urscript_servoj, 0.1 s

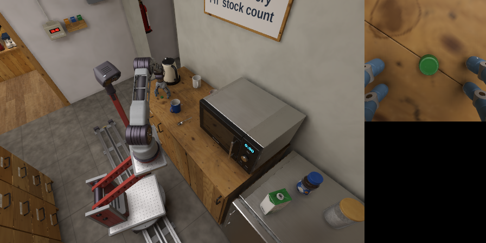R joints -66 55 78 1 52 -75, 499 596 898, -5 -7 -100, -78 63 -1, 100, tips 18 -58 147, 18 58 147, -18 59 147, -18 -59 147. Torso joints 487. Base. Camera 338 -694 1978, 15 64 -75, 94 -33 -9
servoj([-1.1576, 0.9596, 1.3665, 0.0185, 0.9026, -1.3153])
rq_move(53)
set_thumb([0.018, -0.058, 0.147])
set_index([0.018, 0.058, 0.147])
set_middle([-0.018, 0.059, 0.147])
set_ring([-0.018, -0.059, 0.147])
set_torso([0.487])
set_base([0.000, 0.000, 0.0000])

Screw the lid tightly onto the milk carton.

servoj([-1.1641, 0.9436, 1.3995, 0.0080, 0.8490, -1.3020])
rq_move(79)
set_thumb([0.018, -0.053, 0.147])
set_index([0.018, 0.047, 0.147])
set_middle([-0.018, 0.048, 0.147])
set_ring([-0.018, -0.048, 0.147])
